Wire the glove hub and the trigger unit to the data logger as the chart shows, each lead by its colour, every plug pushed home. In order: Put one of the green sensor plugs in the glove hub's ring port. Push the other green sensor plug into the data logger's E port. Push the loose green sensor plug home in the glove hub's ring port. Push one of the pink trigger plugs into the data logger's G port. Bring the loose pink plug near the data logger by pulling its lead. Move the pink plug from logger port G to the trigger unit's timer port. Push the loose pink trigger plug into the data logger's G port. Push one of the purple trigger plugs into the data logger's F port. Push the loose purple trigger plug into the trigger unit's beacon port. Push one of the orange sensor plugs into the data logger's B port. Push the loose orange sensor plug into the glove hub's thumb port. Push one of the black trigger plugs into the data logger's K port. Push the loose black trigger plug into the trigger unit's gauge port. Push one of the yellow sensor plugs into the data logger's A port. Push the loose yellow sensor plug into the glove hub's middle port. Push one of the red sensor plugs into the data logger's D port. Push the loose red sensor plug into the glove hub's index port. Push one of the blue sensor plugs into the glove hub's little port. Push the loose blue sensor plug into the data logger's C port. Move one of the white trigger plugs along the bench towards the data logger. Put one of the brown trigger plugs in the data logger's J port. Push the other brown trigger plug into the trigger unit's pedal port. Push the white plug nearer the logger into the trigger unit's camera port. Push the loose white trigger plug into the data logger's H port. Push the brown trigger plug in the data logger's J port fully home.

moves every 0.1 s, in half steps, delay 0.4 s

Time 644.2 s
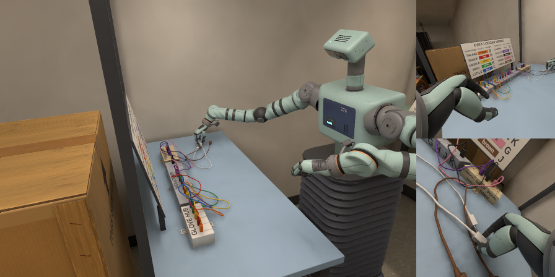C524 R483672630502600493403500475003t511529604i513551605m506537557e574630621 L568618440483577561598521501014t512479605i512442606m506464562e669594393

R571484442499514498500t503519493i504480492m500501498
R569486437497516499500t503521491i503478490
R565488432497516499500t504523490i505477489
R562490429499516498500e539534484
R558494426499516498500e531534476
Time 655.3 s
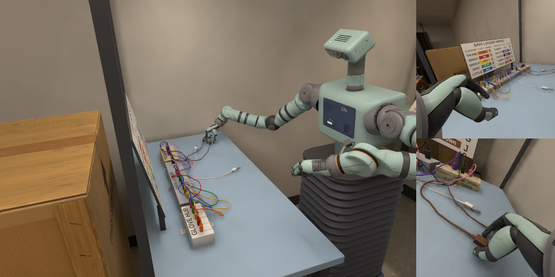C524 R498674637496594467401500514016t512520604i513560606m506537562e591643625 L568618440483577561598521501014t512479605i512442606m506464562e669594393

Rt500504500i500494499
Rt500504500i500494500
Ri500494500
Rt500503500i501495500
Rt500503499i501495498
Rt501513496i502487495m500500498
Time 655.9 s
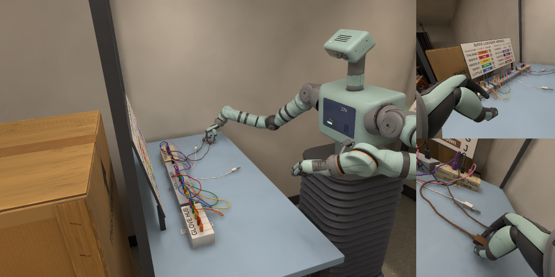C524 R498674637496594467401500514008t513524604i513553605m506537562e591643625 L568618440483577561598521501014t512479605i512442606m506464562e669594393

Rt502521492i504480491m500500497
R502496499t503524490i504478489
R502490499m500500497
R504482498t503523491m500500497e498502494
R511474489500504500500i504478489
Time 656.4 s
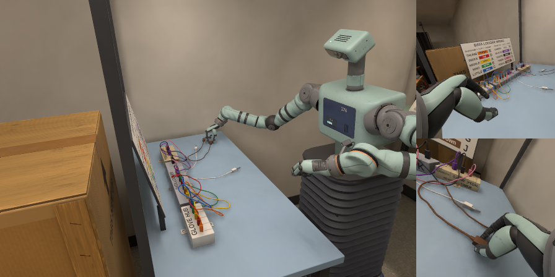C524 R498674637496594467401500514004t513526604i513548605m506537561e591643625 L568618440483577561598521501014t512479605i512442606m506464562e669594393

R519470477500508500500m500500497
R534474458498514501500
R547482440498520501500
R549488426500524500500m500500498
R548490417500524500500e543544456
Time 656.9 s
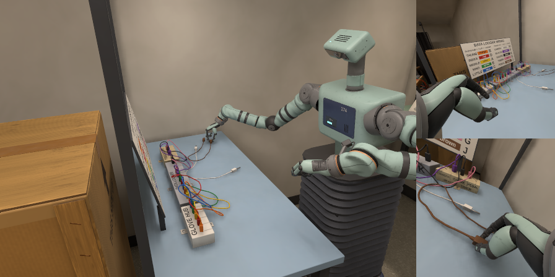C524 R499670635495594467401500516003t513527604i514548605m506537557e593645624 L568618440483577561598521501014t512479605i512442606m506464562e669594393

R544494413498526501500e534544445
R539500410497528499500m500501498e526540437
R533504406499528498500e518534428
R527504407499528498500 L503496501
R520508412499526498500e508520430
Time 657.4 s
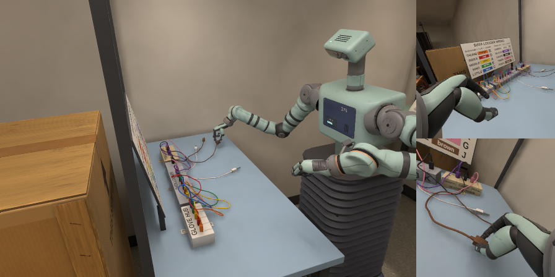C524 R511667616487594469407499537003t513527604i513548605m506537554e606657614 L568618440483577561598521501014t512479605i512442606m506464562e669594393

R513514421500522500500e506512456
R508518445500514500500e507506480
R505520470499508498500e506502500
R504518488
R502514499
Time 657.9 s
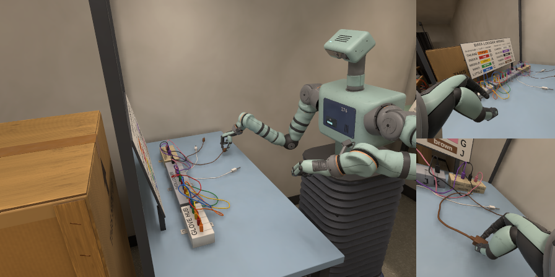C524 R518669591480594473420500560004t513527604i513548605m506538553e610664597 L568618440483577561598521501014t512479605i512442606m506464562e669594393

hold
hold
hold
hold
hold
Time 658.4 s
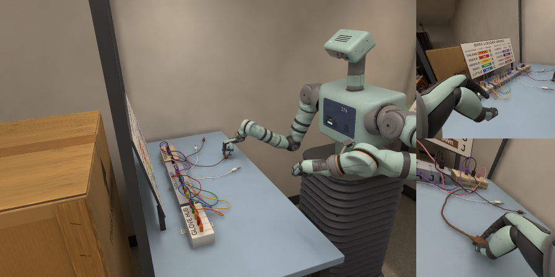C524 R519674585479594474424500564004t513527604i513548605m506538553e612665597 L568618440483577561598521501014t512479605i512442606m506464562e669594393

R501498502
hold
R501498502
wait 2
Rt502512496i502489496
Rt500501500i500499500
Rt500499500i500501500
Rt500498500i500501500
Rt500498500i500502500
Rt500498500i500502500
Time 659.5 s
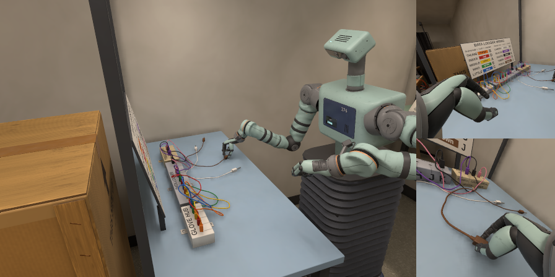C524 R518674585479594474423500564005t513526604i513549605m506538553e612665597 L568618440483577562598521501014t512479605i512442606m506464562e669594393

Rt500493500i499509500m500499504
Rt500494500m500499503
Rt501497500m500499506
Rm500500503
Rt500501500m499500505
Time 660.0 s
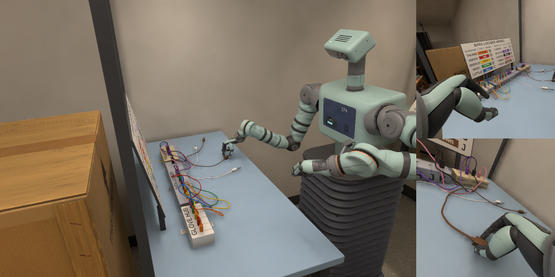C524 R518674585479594474423500564010t512522604i513553606m506538553e612665597 L568618440483577562598521501014t512479605i512442606m506464562e669594393

Rm499500502
hold
Rm500500502
R501496502
R501490502
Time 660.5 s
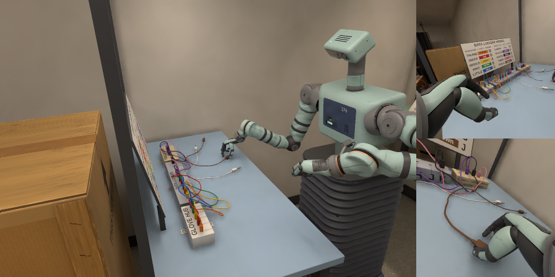C524 R518674585479594474423500564016t513519604i512560606m505537560e612665597 L568618440483577562598521501014t512479605i512442606m506464562e669594393

R503478501m500500502
R503464501m500500501
R501452502
R501446502e471494492
R501450502e473492502
R501464502
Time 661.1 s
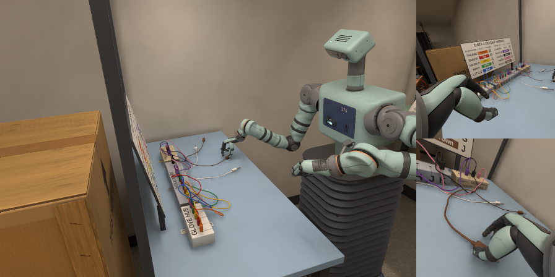C524 R519671585479594474423500564016t512519604i512560606m505536562e610664596 L568618440483577562598521501014t512479605i512442606m506464562e669594393

R501478502
hold
hold
hold
hold
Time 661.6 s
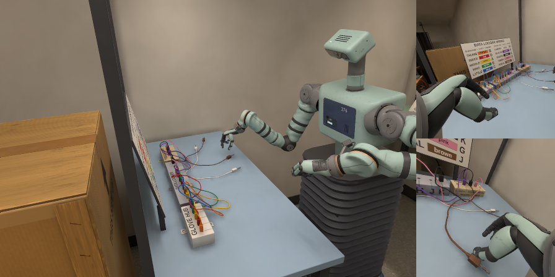C524 R518659585479594474423500564016t512519604i512560606m505536562e604663594 L568618440483577561598521501014t512479605i512442606m506464562e669594393

hold
hold
hold
hold
hold
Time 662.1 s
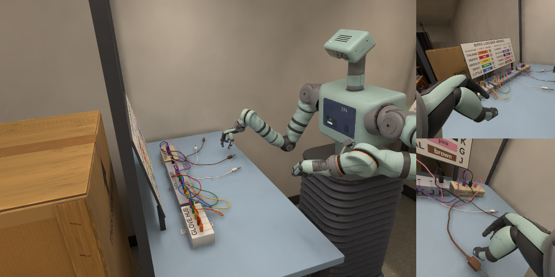C524 R518659585479594474423500564016t512519604i512560606m505536562e604663594 L568618440483577562598521501014t512479605i512442606m506464562e669594393

hold
hold
hold
R503494501501498502500
R504484505500492504500
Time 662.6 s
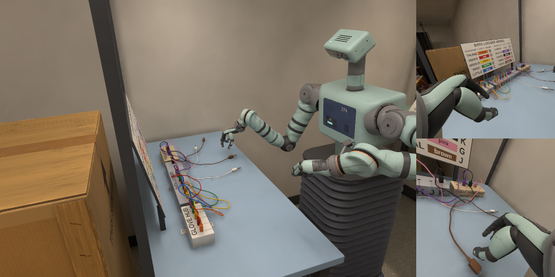C524 R518659585479594474423500564016t512519604i512560606m505536562e604663594 L568618440483577562598521501014t512479605i512442606m506464562e669594393

R508468508498484505500
R514444514495470509500
R518422518492456512500
R520408522490444513500e471476555
R518402523488436513500
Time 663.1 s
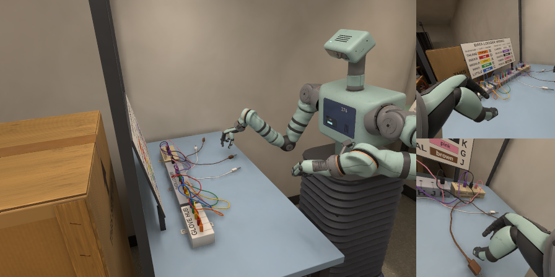C524 R519656586478594473421499561016t512519604i512560606m505536562e604663595 L568618440483577562598521501014t512479605i512442606m506464562e669594393

R518406523486434514500
R518408523484434513500
R518406523482434509500e465436577
R520402522482434508500e462428570
R519404520483440505500e464422565
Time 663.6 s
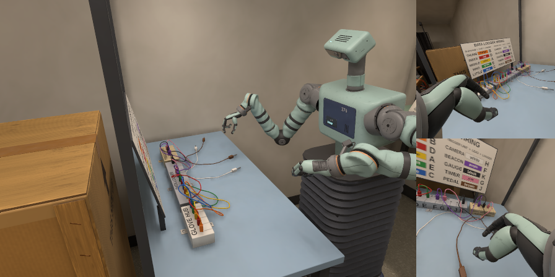C524 R524634590485589456402491517016t512520604i512560606m505536562e597655611 L568618440483577562598521501014t512479605i512442606m506464562e669594393

R517410519484450502500e467424552
R514432514487464501500
R510456509492478501500
R506476504
R503492501498498501500
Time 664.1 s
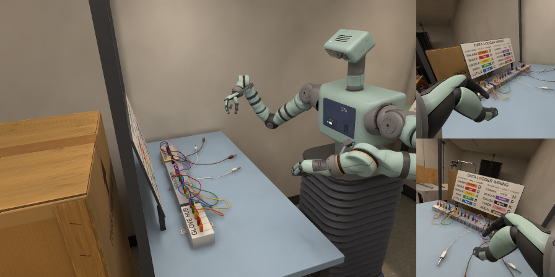C524 R529609595510580441410482461016t512520604i512560606m505536562e587635631 L568618440483577562598521501014t512479605i512442606m506464562e669594393

hold
hold
hold
hold
hold
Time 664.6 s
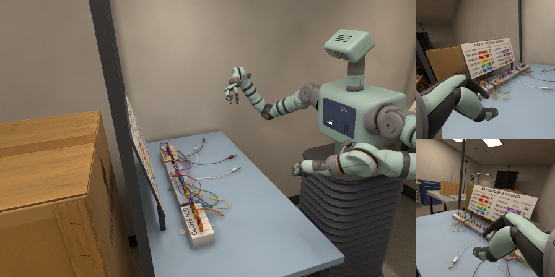C524 R531601597518577439417479449016t512520604i512560606m505536562e586630633 L568618440483577561598521501014t512479605i512442606m506464562e669594393

R504496498
hold
hold
R503498501
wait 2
B506495500
B516488500
B526480500
B535472500
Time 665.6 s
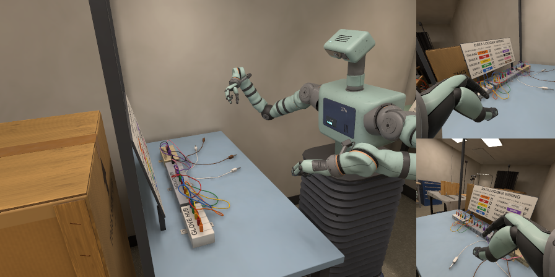C524 R531601596518577439417479449016t512520604i512560606m505536562e586630633 L568618440483577561598521501014t512479605i512442606m506464562e669594393

B542467500
B546464500
B546464500
B544466500
B539470500
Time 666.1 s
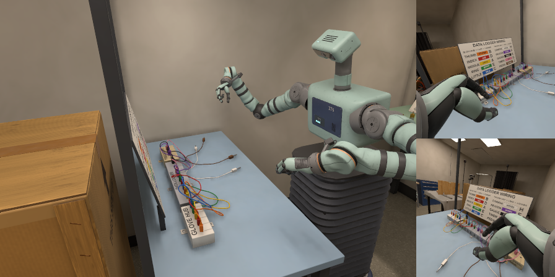C524 R513601604517577439417479449016t512520604i512560606m505536562e567630641 L550618448483577561598521501014t512479605i512442606m506464562e650594400

B531475500
B522483500
B511492500
hold
hold
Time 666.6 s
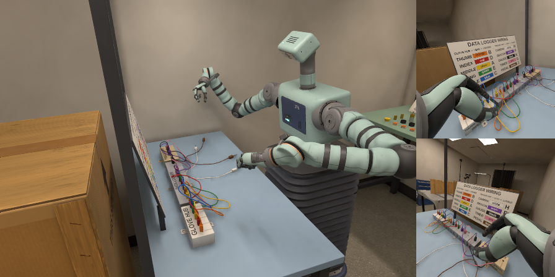C524 R485601615518577439416479449016t512520604i512560606m505536562e541630652 L522619459483577561598520501014t512479605i512442606m506464562e624594411

hold
hold
hold
hold
hold
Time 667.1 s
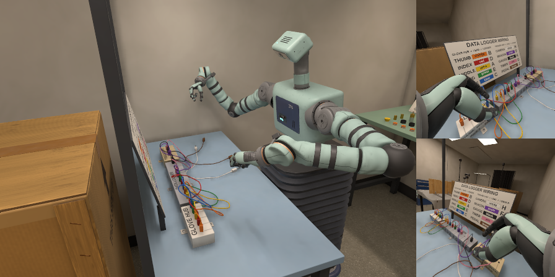C524 R484600615517578439417479449016t512520604i512560606m505536562e538630653 L521618459482577562598521501014t512479605i512442606m506464562e621594412

R506496500500500500500
hold
hold
L500502511500502500500t500502500i500499500
L499506524502506499500
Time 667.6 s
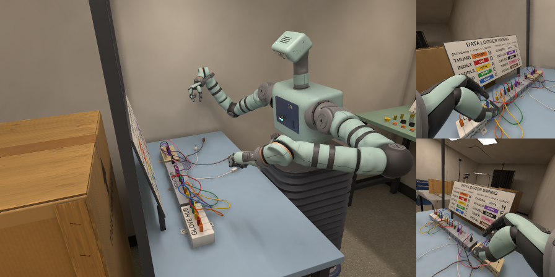C524 R483601616518577439416479449016t512520604i512560606m505536562e538630653 L520618460483577561598521501014t512479605i512442606m506464562e621594412

L498514548502510499500
L496524573503516497500
L494530596504522494500
L493536609504524494500
L492538616505526496500
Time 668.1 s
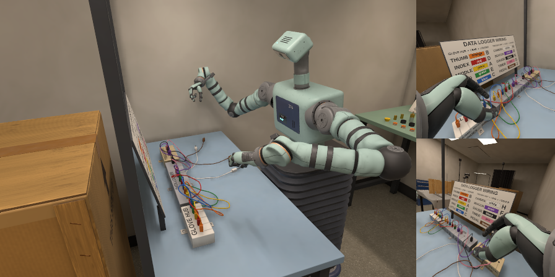C524 R483601616518577439416479449016t512520604i512560606m505536562e538630653 L520621465486577563598520497016t512481605i512441606m506464562e618596412

L492540618504528494500
L494540617505530491500
L495540619505532491500
L495540619503532492500
L495540619503532492500
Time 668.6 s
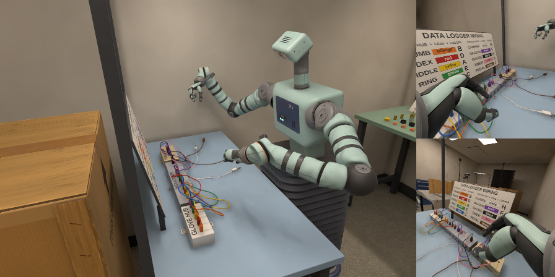C524 R483601616518577439416479449016t512520604i512560606m505536562e538630653 L518632495506574567596515475016t512481605i512441606m506464562e596612416

L495540619503532492500e413548583
L497540618503532490500e419542592
L496538612501530491500e429532594
L498534605501526493500e439524594
L498532596502520495500
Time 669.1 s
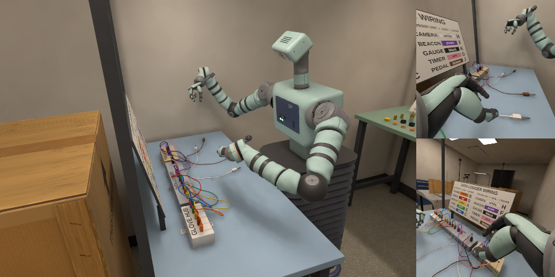C524 R483601616518577439416479449016t512520604i512560606m505536562e538630653 L517644528533570563584508447016t512481605i512441606m506464562e571627434

L498530590500516496500
L498528585500516496500
L499528582500514496500
L499526576499512498500
L498522568499510498500
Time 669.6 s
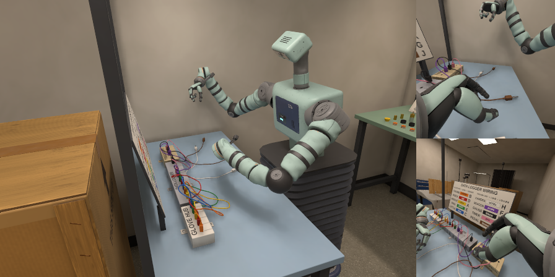C524 R483601616518577439416479449016t512520604i512560606m505536562e538630653 L516654557553566553569503428016t512481605i512441606m506464562e555633459

L500516552499508498500
L500508532500504500500
L502504514
hold
hold
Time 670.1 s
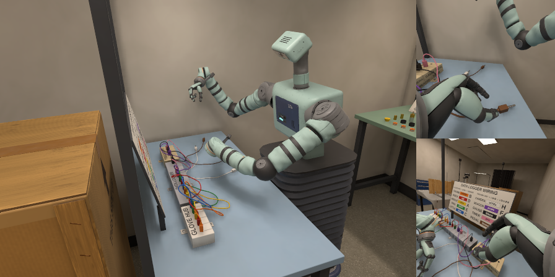C524 R483601616518577439416479449016t512520604i512560606m505536562e538630653 L516661577562564546560500420016t512481605i512441606m506464562e549634481

L502496499500500500500
hold
hold
hold
hold
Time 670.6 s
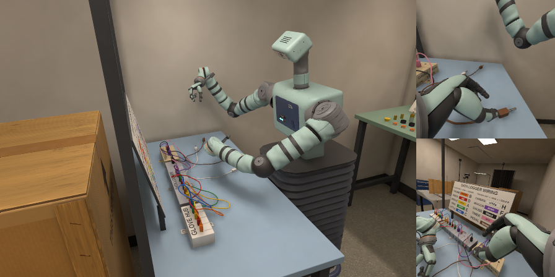C524 R483601616518577439416479449016t512520604i512560606m505536562e538630653 L515662579562564545559500420016t512481605i512441606m506464562e549634483

L510504503
L516512508
L524520516
L531530522
L531534522
L527530517
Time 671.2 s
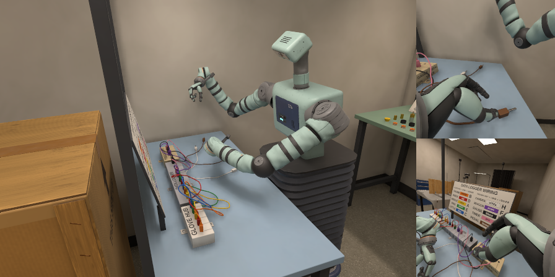C524 R483601616518577439416479449016t512520604i512560606m505536562e538630653 L516663579562564545559500420016t512481605i512441606m506464562e549635484

L516526508
L507522501
L504514498
L504508498
hold
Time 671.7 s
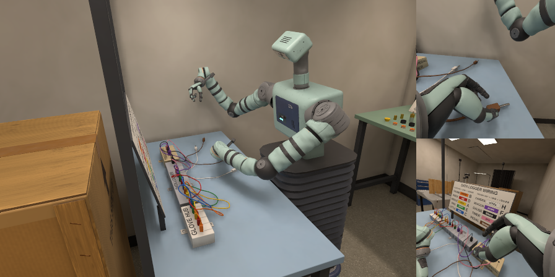C524 R483601616518577439416479449016t512520604i512560606m505536562e538630653 L523672585562564545559500420016t512481605i512441606m506464562e553640487

hold
hold
Lt500494500i500506500
hold
Lt500494500i500507500
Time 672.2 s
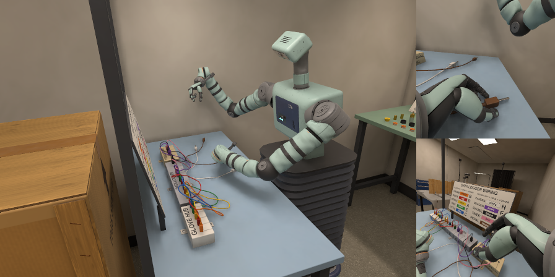C524 R483601616518577439416479449016t512520604i512560606m505536562e538630653 L524675585562564545559500420016t513481605i512441606m506464562e554641488

Lt500495500i501507500
Lt500495500i501507500
Lt500495500i501507500
Lt500494498i501507498
Lt501485494i503515493m500500498
Lt502477490i504523488m500500497
